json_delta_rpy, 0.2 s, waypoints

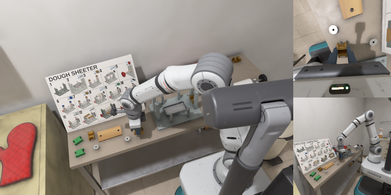R 361 333 813, 1 0 -100, 98 -21 1, 27. Base. Camera -227 367 1697, 65 -11 -75, -28 -95 -10

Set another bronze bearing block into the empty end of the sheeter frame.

{"arm": {"position": {"x": 4.0, "y": -4.9, "z": 29.7}, "rotation": {"roll": 0.0, "pitch": 0.3, "yaw": -8.6}, "grip": 0.00}}
